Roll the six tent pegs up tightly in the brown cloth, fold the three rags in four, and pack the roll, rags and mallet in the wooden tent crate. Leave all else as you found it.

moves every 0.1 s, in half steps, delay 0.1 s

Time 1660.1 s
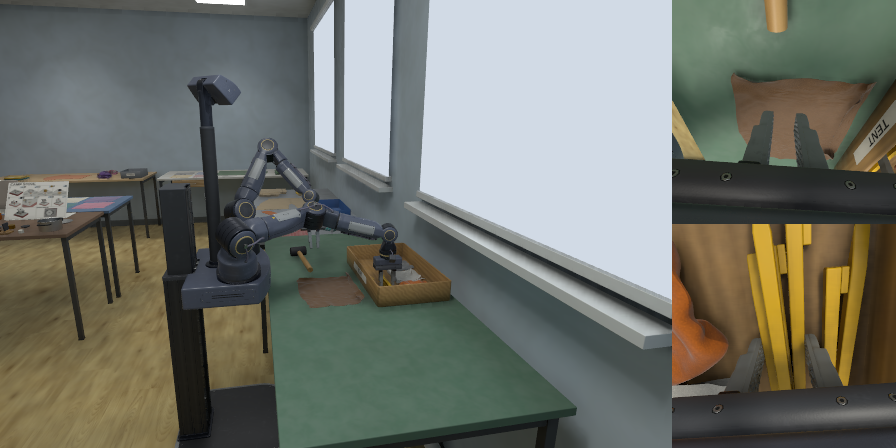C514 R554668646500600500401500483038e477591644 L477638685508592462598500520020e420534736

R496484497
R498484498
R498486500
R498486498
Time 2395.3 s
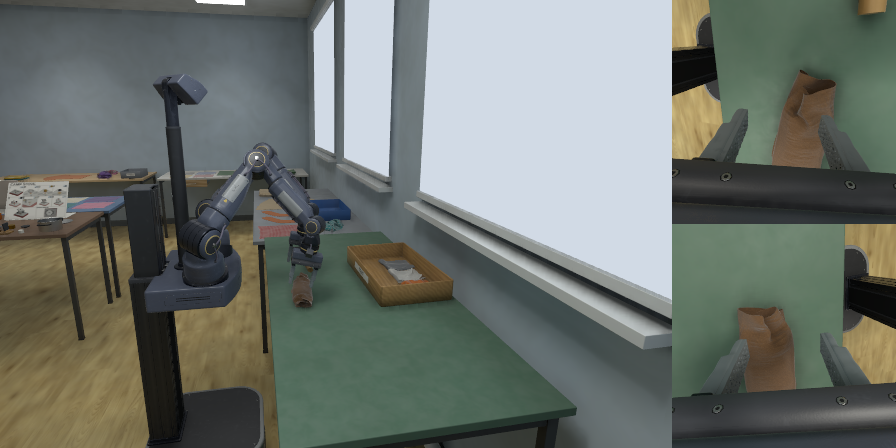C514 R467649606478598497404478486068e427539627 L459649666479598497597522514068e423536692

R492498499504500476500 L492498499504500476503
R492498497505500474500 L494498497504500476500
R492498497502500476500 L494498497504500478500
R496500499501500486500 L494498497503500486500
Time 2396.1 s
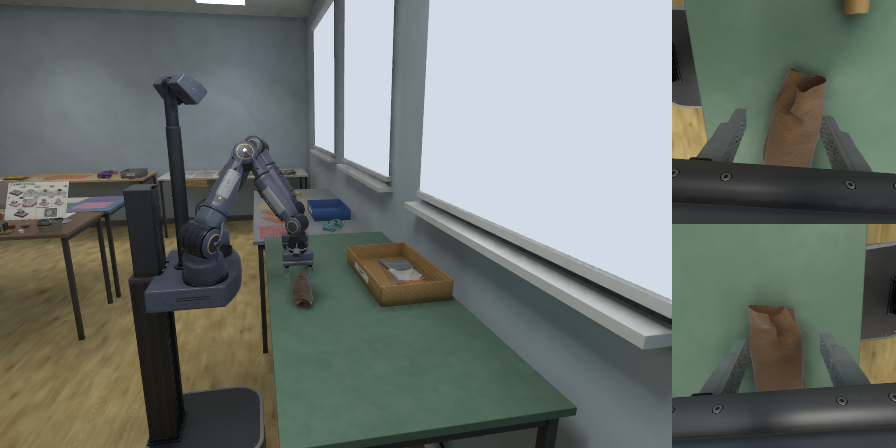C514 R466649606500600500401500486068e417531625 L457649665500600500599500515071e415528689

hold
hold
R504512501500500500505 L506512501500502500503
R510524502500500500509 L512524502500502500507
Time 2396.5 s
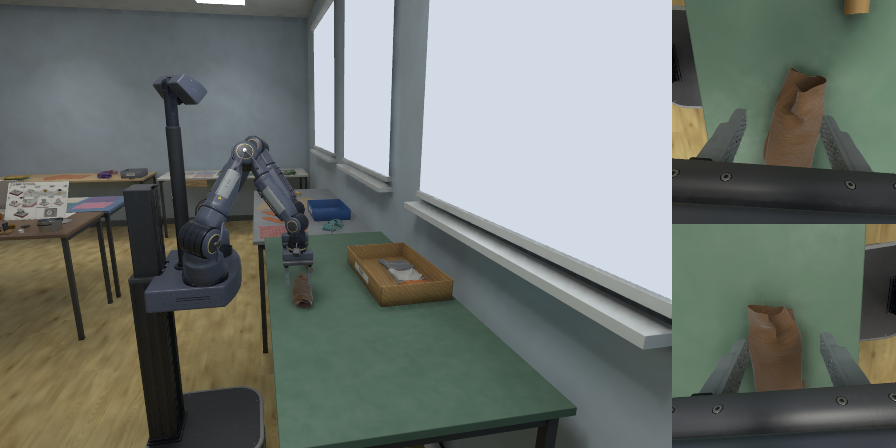C514 R466649606500600500401500486068e417531625 L457649665500600500599500515071e415528689

R512530502500502500500 L514528503500502500500
R510528502502502498512 L514528503500502498504
R510526502 L514526503
R510526502500502500500 L512526502500502500500
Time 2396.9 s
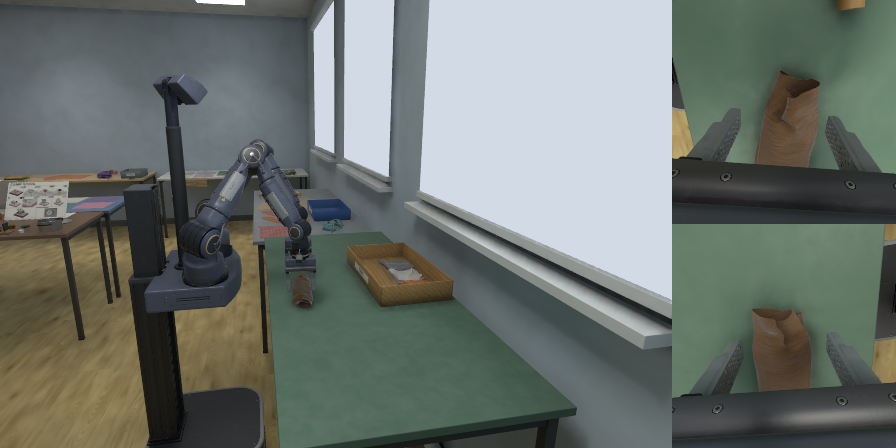C514 R468656607500600501401500486080e423535625 L461655666500600500599500513082e420532688

R508528501 L510528502
R504530503 L508530501
R502528500 L502530500
R500530500 L498530498500500498503
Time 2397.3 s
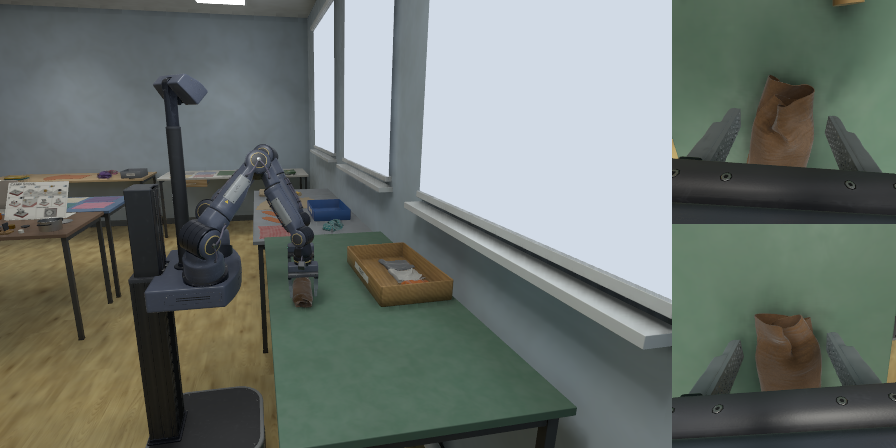C514 R470662607500600500401500487080e428539626 L463662667500600500599500512082e425537687

R498530500e526516493 L498530500e519518485
R498528500 L498528500e518518489
R498518500 L498518500e513514494
Le504506499
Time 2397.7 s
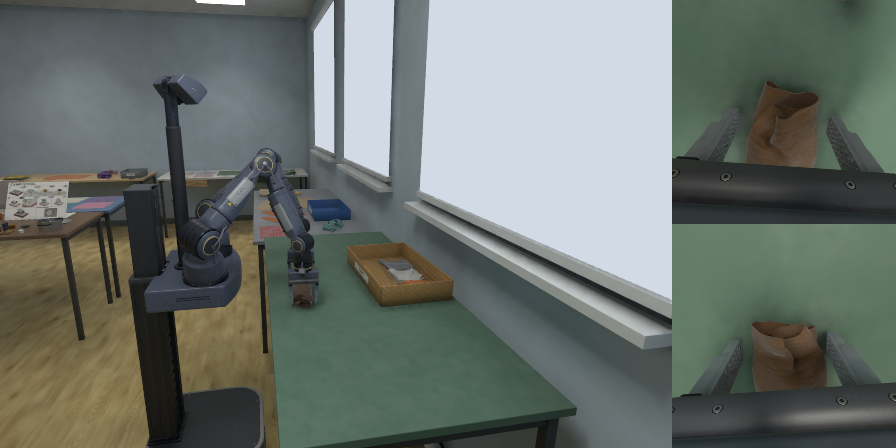C514 R470668607500600500401500487080e433542626 L463668666500600500599500512085e429540684

L498498500
hold
hold
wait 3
R498500498 L498500500
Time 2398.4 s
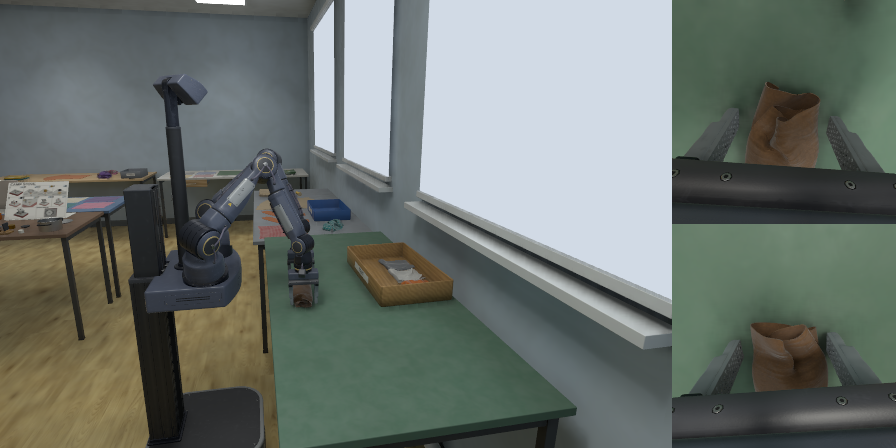C514 R470668607500600500401500487080e433543626 L463668666500600500599499512085e429541684

R498504498 L498504500
R498506500 L498506498500500502500
R498506500 L498506498
R498504500 L498504500
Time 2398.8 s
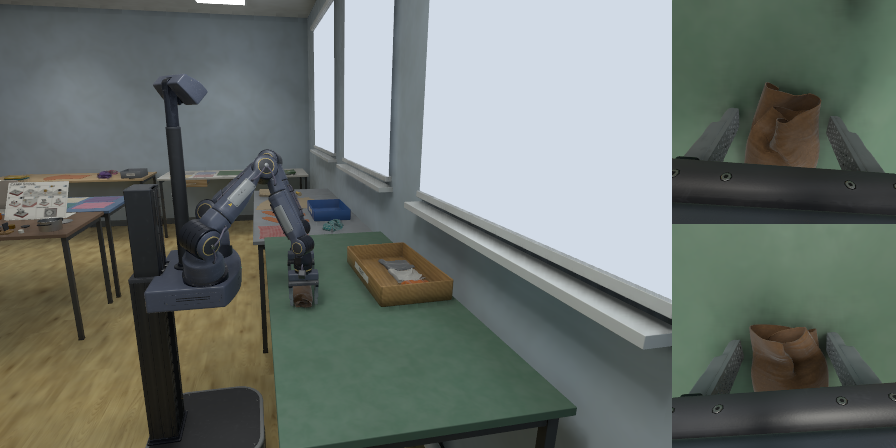C514 R470669607500600500401500487080e434543625 L463669666500600500599500512085e430542684

R498502500 L498504500
R498502500
hold
hold
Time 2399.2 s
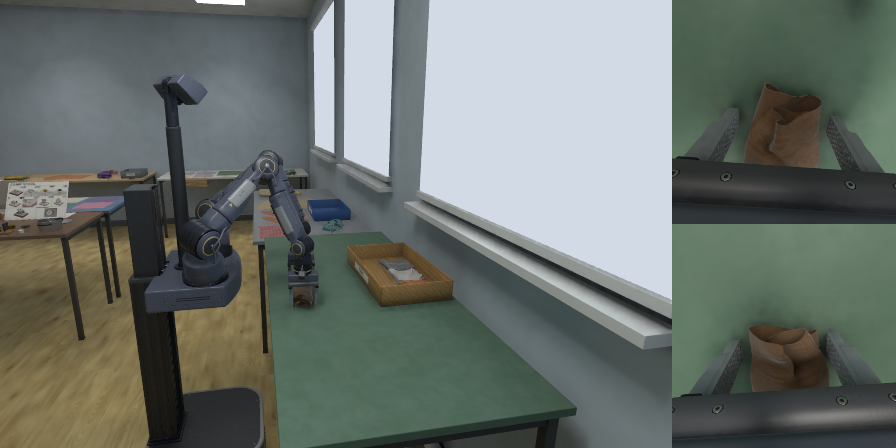C514 R470670607500600500401500487080e435544625 L463670666500600500599500512085e430543684

hold
R498498500500500500497 L498498500498500500496
hold
hold
hold
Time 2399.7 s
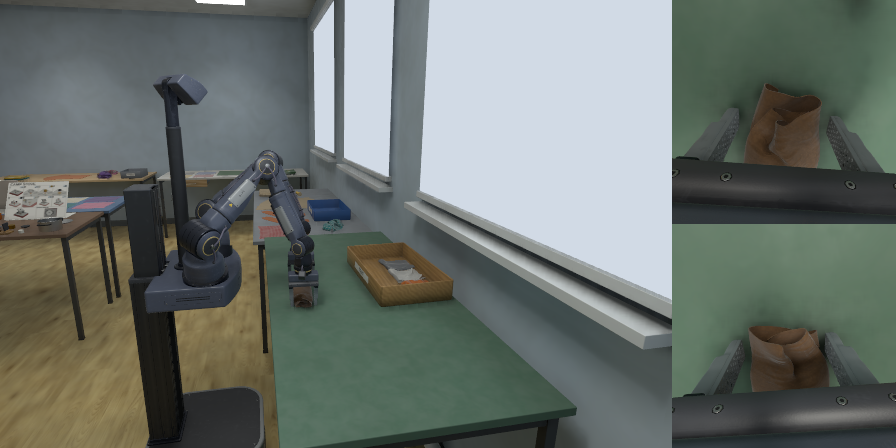C514 R470670607500600500401500487077e435544625 L463670666500600499599500512085e430542685

L498500500500500500496
L498500500500500500497
R498498500500500500496 L498498500500500500496
L498498500
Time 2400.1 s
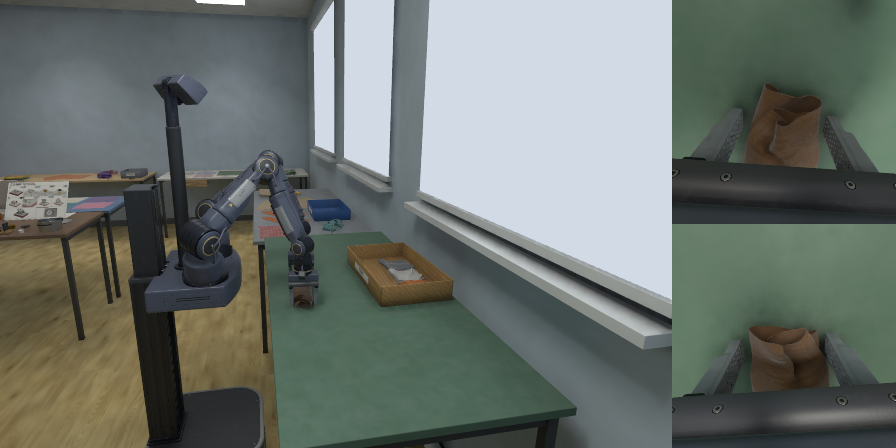C514 R470670607500600500401500487073e435544625 L463670666499600499599501512075e431543685

R498498500500500500496 L498498500500500500496
hold
hold
R498500498
R498500498500500498496 L498500500500500498496
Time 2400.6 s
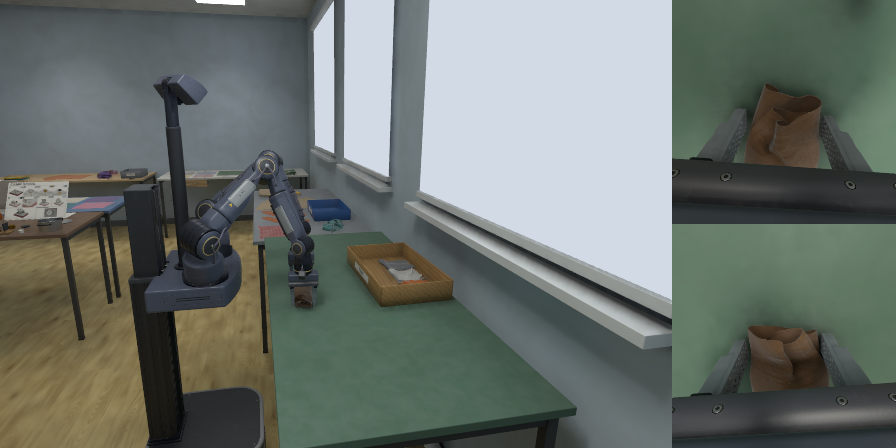C514 R470670607500600500401500487069e435544626 L463670666499600499599501512071e430543685

hold
R498498500500500500497
hold
hold
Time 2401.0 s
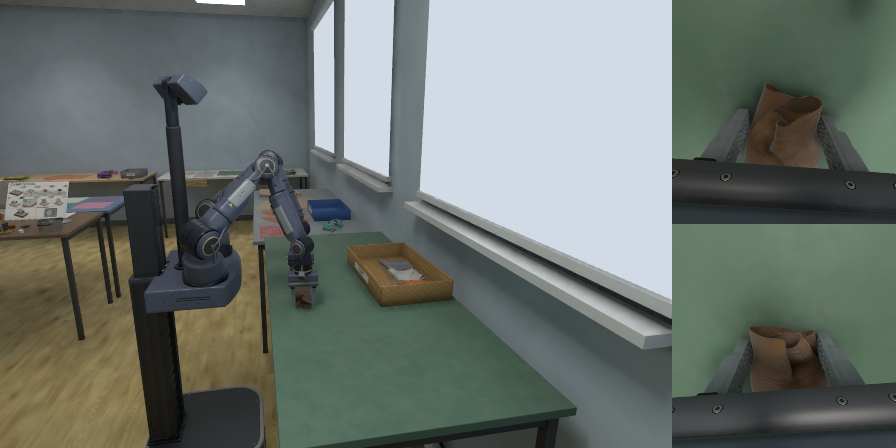C514 R470670607500600500401500487062e435544625 L463670666500600499599500512067e430542685

hold
R498500500500500500497 L498498500500500500496
hold
hold
R498498500
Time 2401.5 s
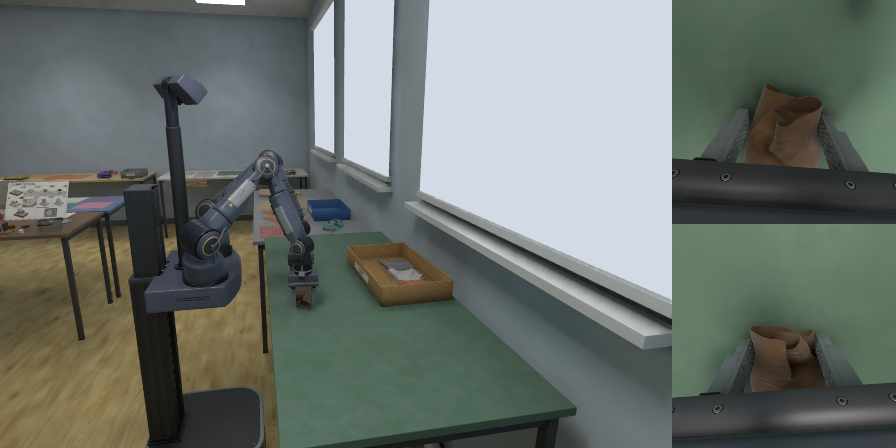C514 R470670607500600500401500487059e435544625 L463670666500600499599500512067e430542685

L498498498500500500497
L498498498500500500496
hold
hold
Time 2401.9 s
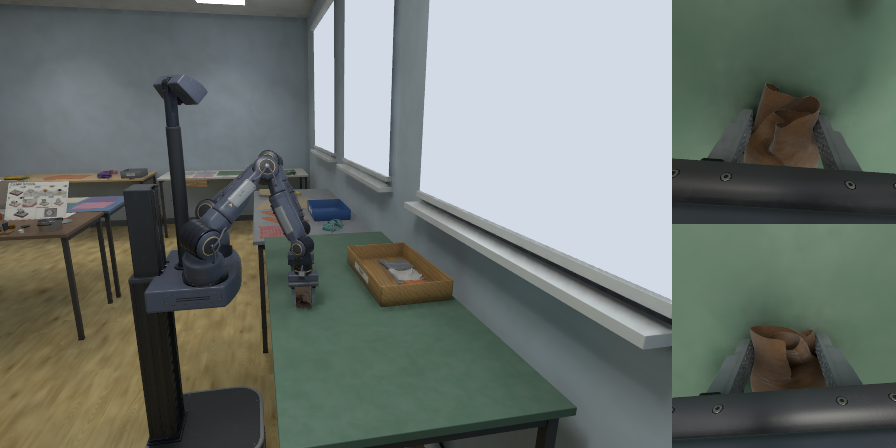C514 R470670607500600500401500487059e435544625 L463670666500600499599500512059e430542685

R498498500500500500496 L498500500500500500496
hold
hold
hold
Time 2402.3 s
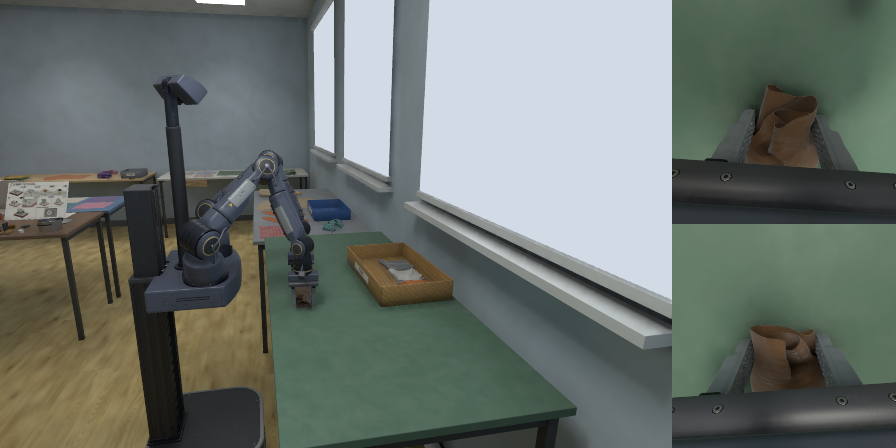C514 R470670607500600500401500487059e435544625 L463670666500600499599500512055e430542685

hold
hold
R498500500500500500496 L498498500502500500496
hold
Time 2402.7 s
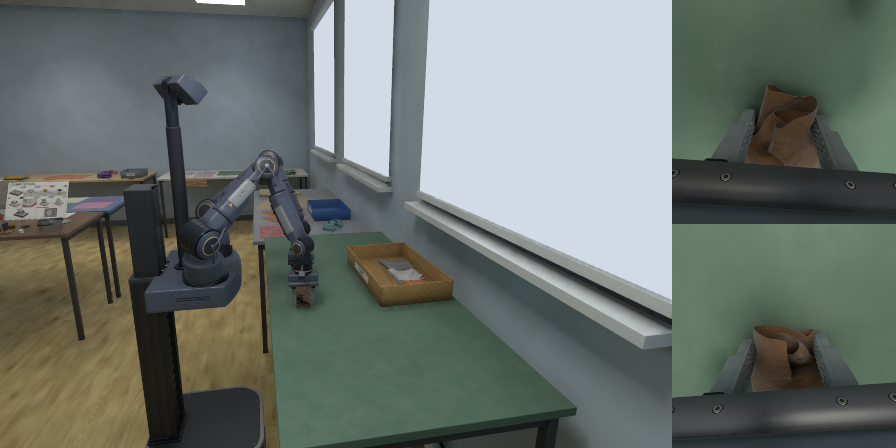C514 R470670607500600500401500487056e435544625 L463670666500600499599500512055e430542685

L500498500500500500500
hold
hold
hold
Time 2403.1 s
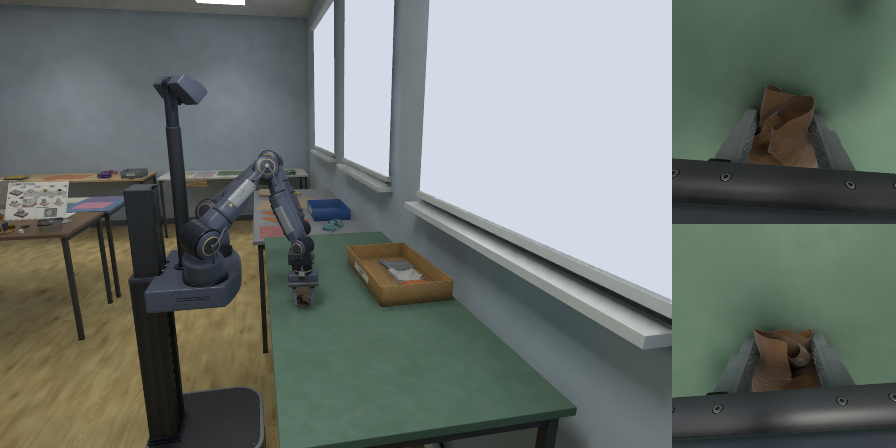C514 R470670607500600500401500487052e435544626 L463670666500600500599500512051e430543685

hold
hold
hold
hold
hold
hold
hold
L498500500
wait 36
R498498500500500498496 L498498500500500500496
hold
hold
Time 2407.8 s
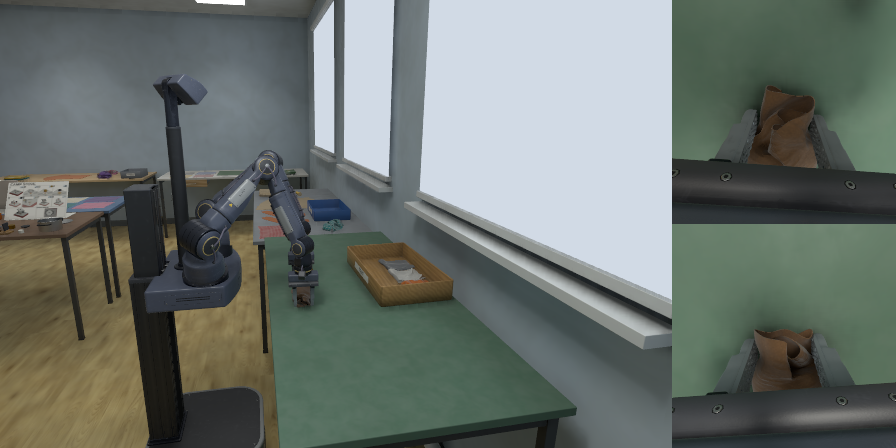C514 R470670607500600500401500487052e435544625 L463670666499600500599501512051e431543685

R500500500500500500497
hold
L498500500
R498498500
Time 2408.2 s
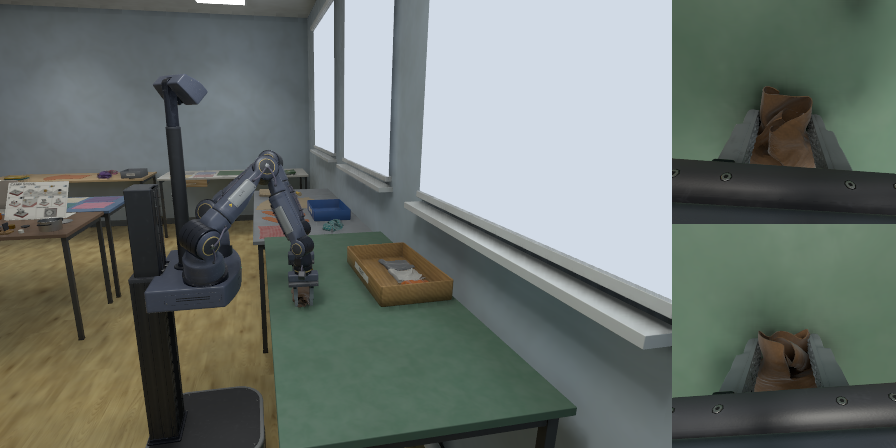C514 R470670607500600500401500487045e435544625 L463670666499600499599501512047e430543685

hold
hold
R498498500500500500503
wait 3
R498500500500500500497
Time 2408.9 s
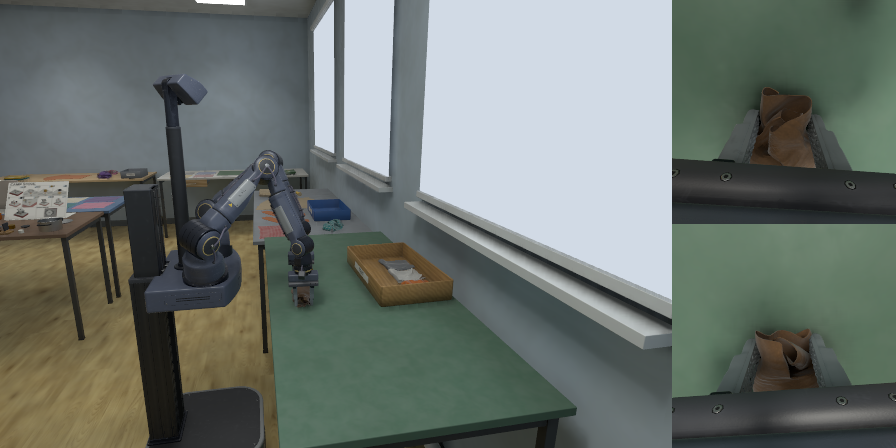C514 R470670607500600500401500487048e435544625 L463670666499600499599501512047e431543685

hold
R498500500500500500496
R498498500500500500509
hold
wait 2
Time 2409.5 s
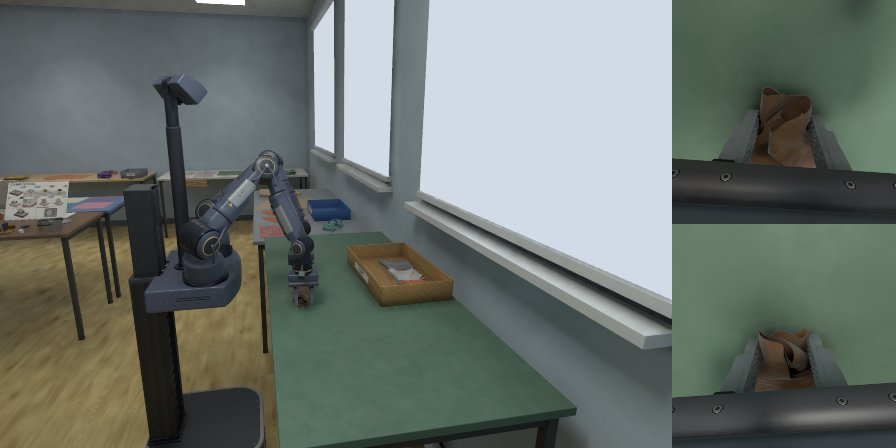C514 R470670607500600500401500487044e435544626 L463670666499600499599501512047e431543685

hold
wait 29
R498500498500500500496 L498498500500500500496
hold
hold
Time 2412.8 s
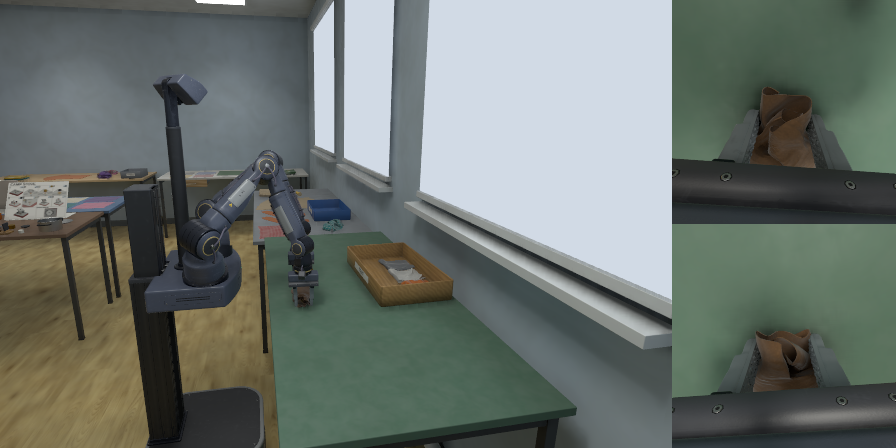C514 R470670607500600500401500487047e435544626 L463670666499600499599501512047e430543685

L498500500
R498498500500500500497 L498500500500500498497
R498498500500500500490
R498498500500500500497 L498498500500500500497
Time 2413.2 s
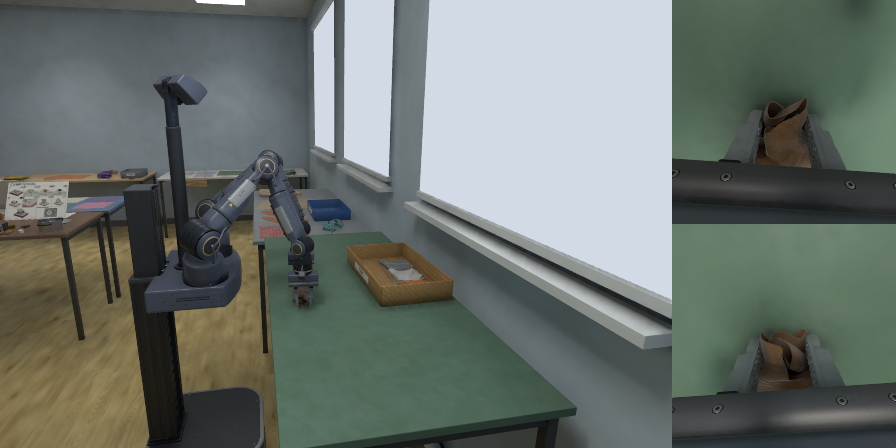C514 R470670607500600500401500487034e435544626 L463670666500600499599500512040e430542685

hold
hold
hold
hold
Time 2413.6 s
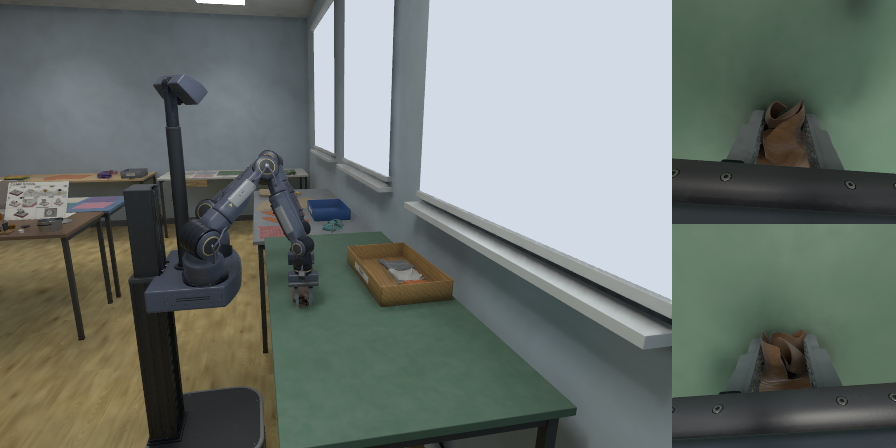C514 R470670607500600500401500487038e435544626 L463670666500600499599500512038e430542685

hold
hold
hold
R498500500500500498494 L498500500500500500494
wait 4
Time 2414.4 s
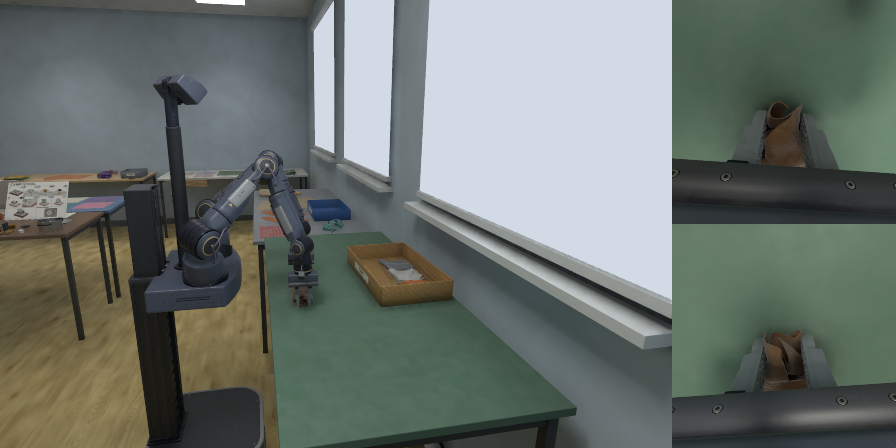C514 R470670607501600500401501487032e435544625 L463670666500600499599500512032e430543685

hold
R500498500500500500496 L498498500500500500495
hold
hold
hold
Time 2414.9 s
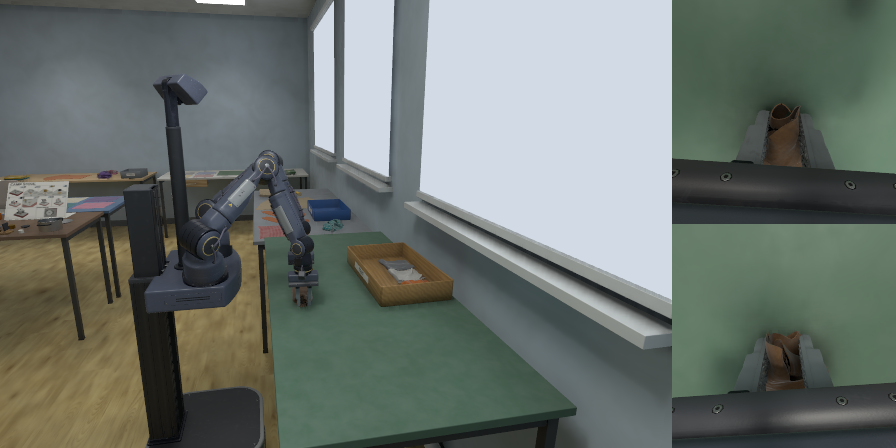C514 R470670607500600500401500487028e435544625 L463670666500600499599501512027e430542685

R498498500500500500495 L498498500500500500496
hold
hold
R498500500 L498500498
R498500500500500500496 L498500498500500498495
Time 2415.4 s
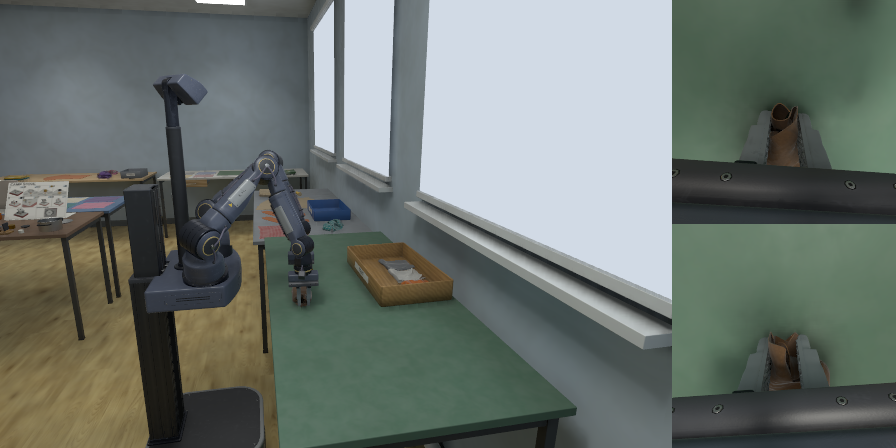C514 R470670607500600500401500487023e435544626 L463670666499600499599501512023e430542685

hold
R498498500
hold
R498498500500500500496 L500498500500500500496
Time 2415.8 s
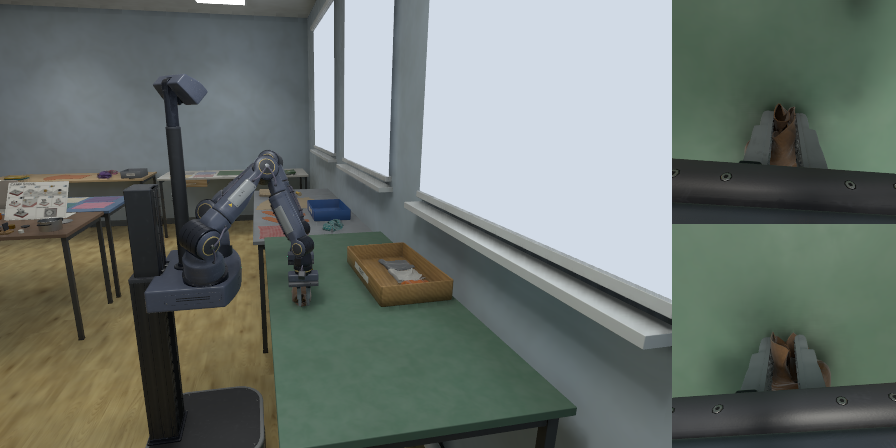C514 R470670607500600500401500487019e435544626 L463670666500600499599500512019e430542684

hold
hold
R498500500
R498500500500500500495 L498500500502500500496
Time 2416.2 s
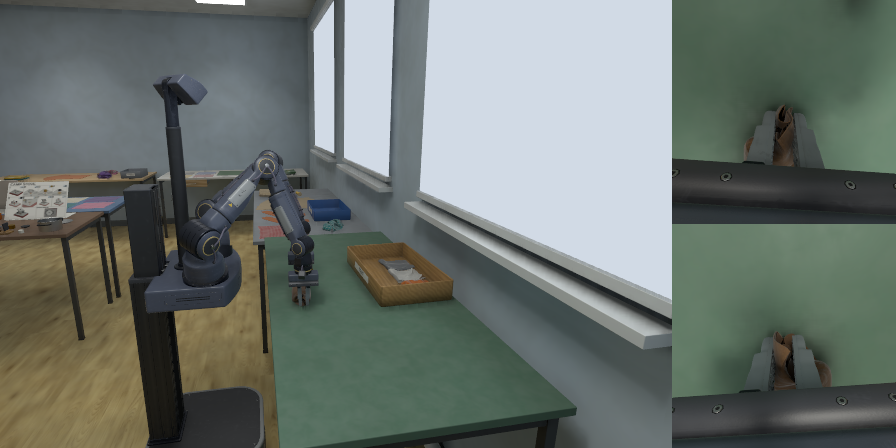C514 R470670607500600500401500487015e434544626 L463670666500600499599500512015e430542685

hold
R498498500 L498498500500500500500
hold
R498498500500500500494 L498500500500500500494
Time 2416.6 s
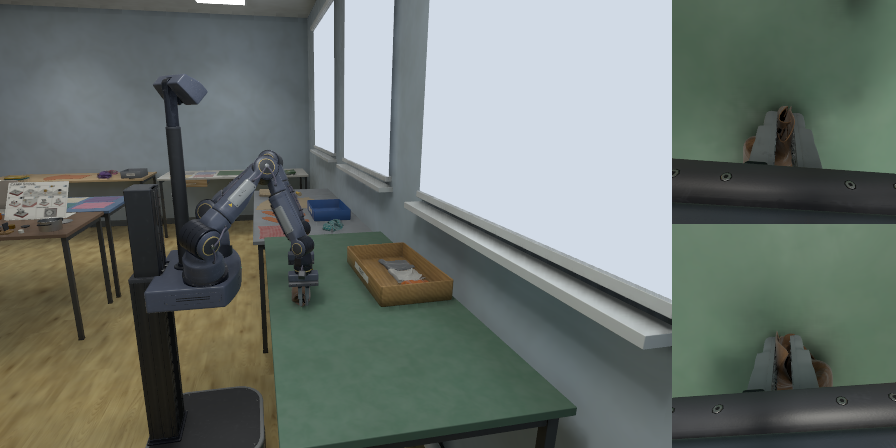C514 R470670608500600500401500487011e434544626 L463670666500600499599500512012e430542684

R498500500500500500494 L498500500500500500494
hold
hold
R498498500
L498500500500500500490
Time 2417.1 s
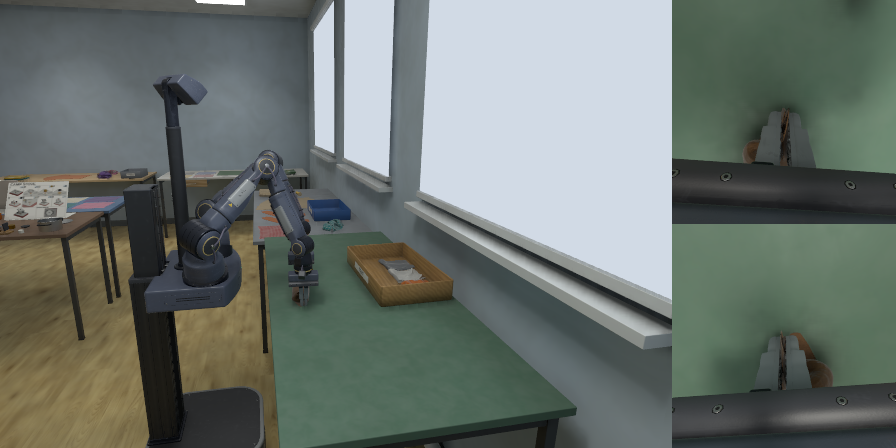C514 R470670608500600500401500487004e434544626 L463670666500600499599500512006e430542685

hold
hold
hold
hold
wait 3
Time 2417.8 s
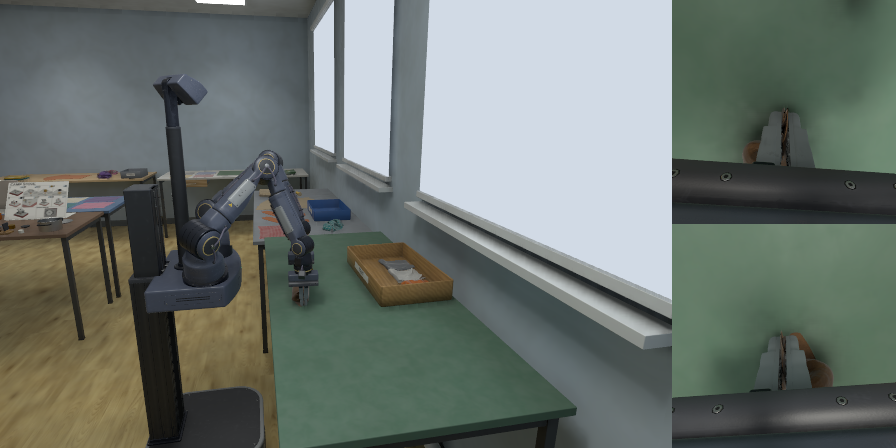C514 R470670608500600500401500487004e434544626 L463670666500600499599500512004e430542685

hold
hold
hold
hold
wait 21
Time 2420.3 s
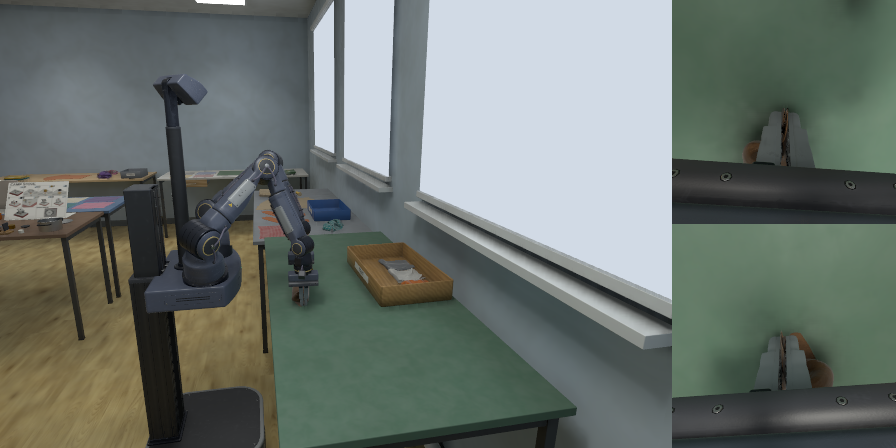C514 R470670608500600500401500487004e434544626 L463670666500600499599500512004e430542685

hold
hold
hold
hold
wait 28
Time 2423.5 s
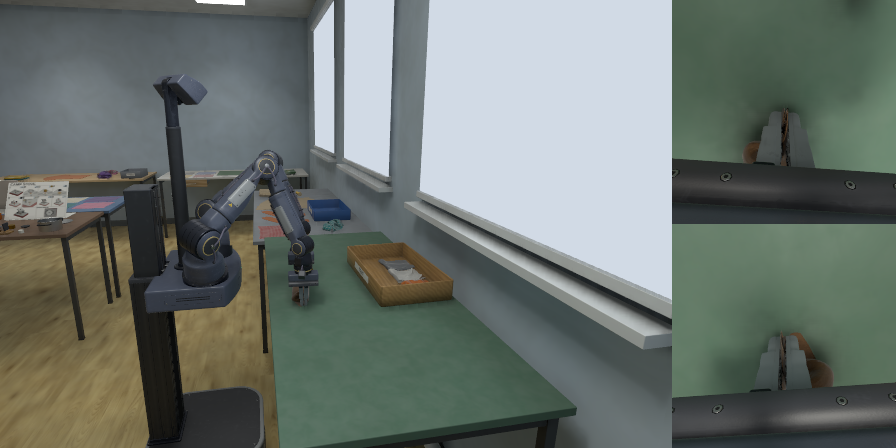C514 R470670608500600500401500487004e434544626 L463670666500600499599500512004e430542685

hold
hold
hold
hold
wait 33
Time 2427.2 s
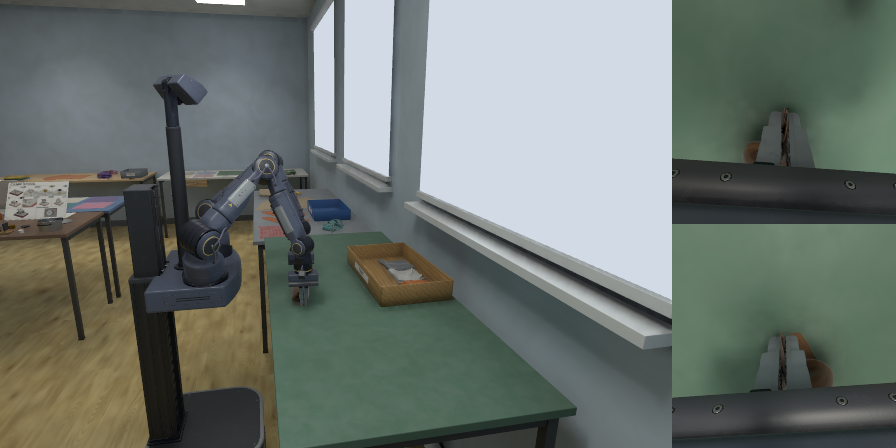C514 R470670608500600500401500487004e434544626 L463670666500600499599500512004e430542685

hold
hold
hold
R498498500500500500509
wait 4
L498498498
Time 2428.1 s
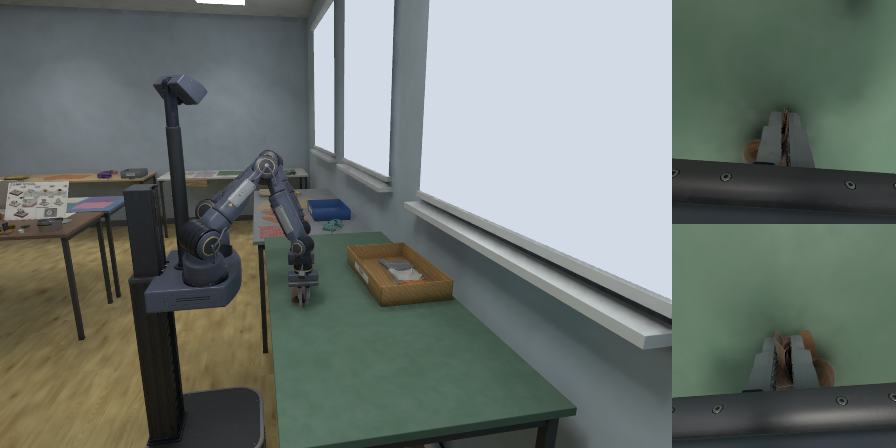C514 R470670608500600500401500487013e434544626 L463670666500600499599500512004e430542685

hold
hold
L498500500
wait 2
R498500500500500498494
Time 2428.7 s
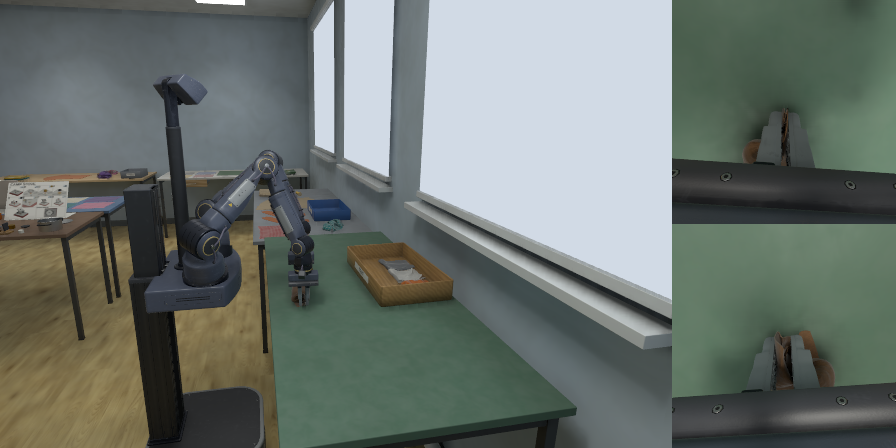C514 R470670608500600500401500487013e434544626 L463670666500600499599500512004e430542685

R498500500500500498494
R498498500500500500494
hold
R498498500500500500495
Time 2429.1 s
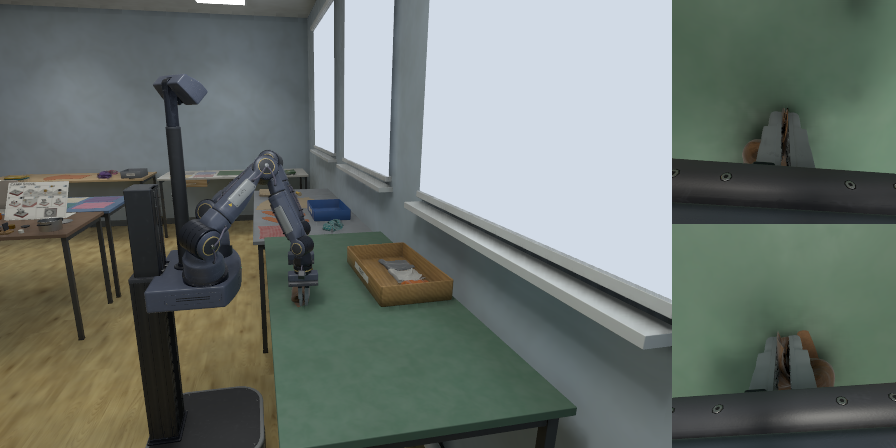C514 R470670608500600500401500487005e434544626 L463670666500600499599500512004e430542685

hold
hold
hold
hold
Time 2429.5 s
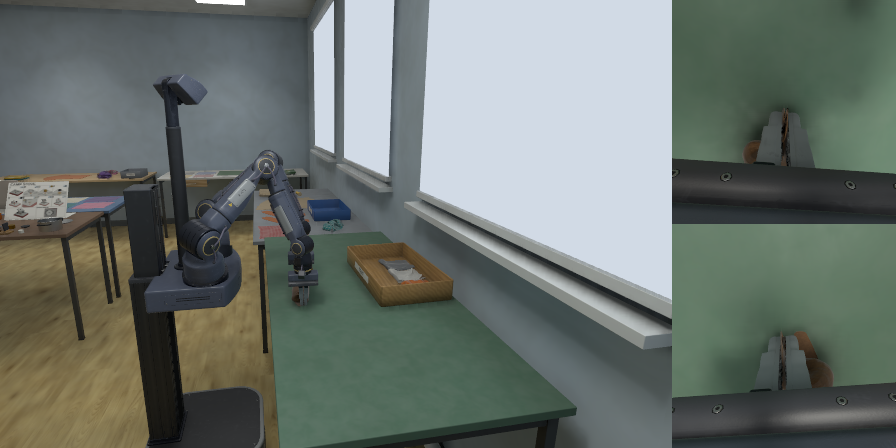C514 R470670608500600500401500487004e434544626 L463670666500600499599500512004e430542685

R498500500500500500490
hold
hold
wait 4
R498494500 L498494500
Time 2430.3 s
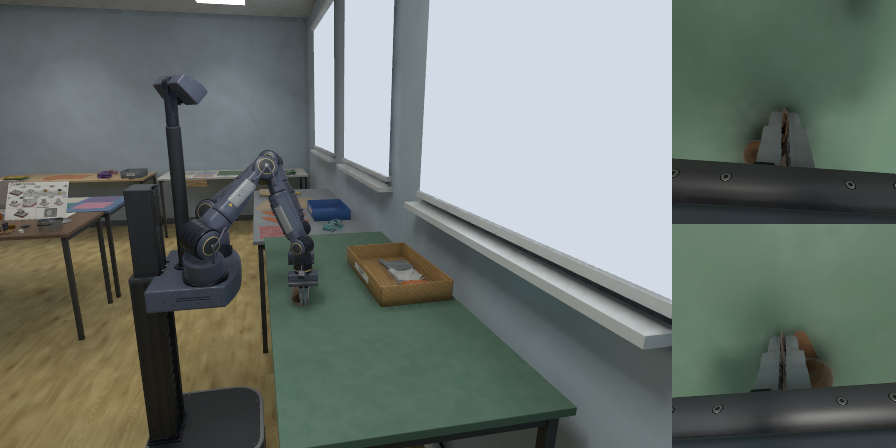C514 R470670608500600500401500487003e434544626 L463670666500600499599500512004e430542685

R498490500 L498490500
R498486500 L498486500
R498486500 L498486500
R498486500 L498486498
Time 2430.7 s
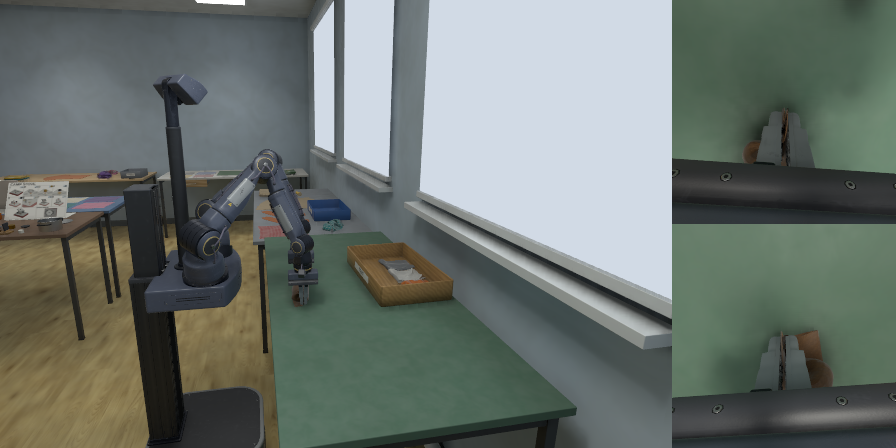C514 R470668608500600500401500487003e433543626 L463668666500600499599500512004e429541685

R500488500 L498488498
R500486500 L498488500
R498488500 L498488500
R498492500 L498490500
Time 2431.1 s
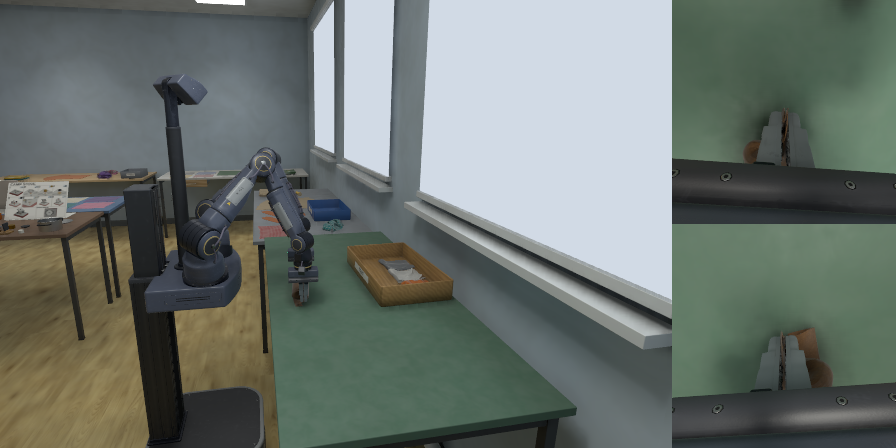C514 R470666608500600500401500487003e431542626 L463666666500600499599500512004e428540685

R498496500
hold
hold
R498486500 L498486500
